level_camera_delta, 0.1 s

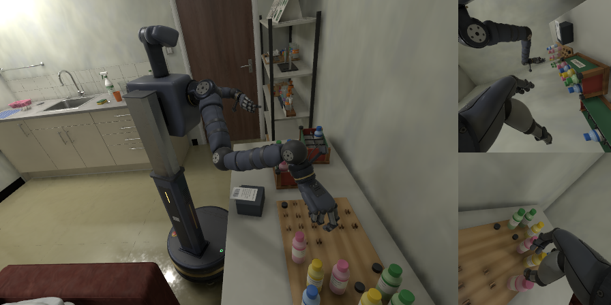R 202 557 442, 0 100 1, 48 1 -88, 40, tips 15 19 125, 24 74 125, 6 74 125, -10 40 66, -21 39 59. L 96 498 1219, 85 28 -44, 41 18 89, 96, tips 15 12 123, 21 -106 124, 4 -106 125, -13 -107 122, -28 -104 102. Base. Camera 1572, -7 54 84, 99 13 0

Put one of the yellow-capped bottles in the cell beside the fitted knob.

R483515453499514500499t500500500i500500500m500500500l500500500 L500500500 B500500500
